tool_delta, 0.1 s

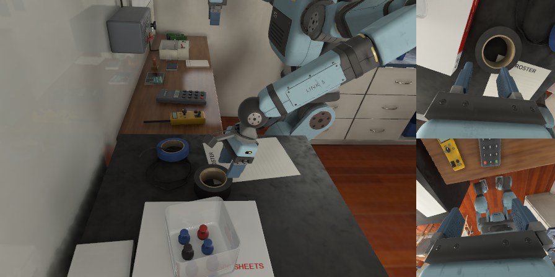R 38 259 1186, 0 100 0, -5 0 100, 94. L 85 491 523, -25 97 -8, -31 0 95, 50. Camera 604, 3 61 80, 100 -5 0

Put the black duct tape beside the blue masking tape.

R500500500 L486489498498500508500
